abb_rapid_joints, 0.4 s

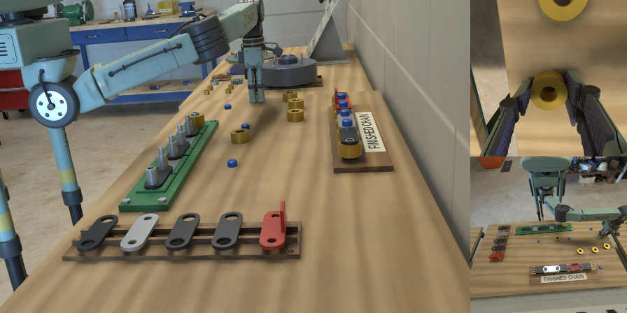R joints -15 106 -91 76 -74 93 84, 580 482 22, 0 0 -100, 11 -99 0, 43. Torso joints 581. Base. Camera 933 -1031 380, -26 90 -33, 96 25 -9
MoveAbsJ [-14.6,106.2,-90.9,76.0,-74.1,92.9,84.5], vmax, fine, tool0;
g_MoveTo 42.7;
Set_torso [580.9];
Set_base [0.0,0.0,0.0];

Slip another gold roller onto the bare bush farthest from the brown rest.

MoveAbsJ [-13.3,107.1,-90.0,77.5,-73.3,93.4,84.9], vmax, fine, tool0;
g_MoveTo 31.9;
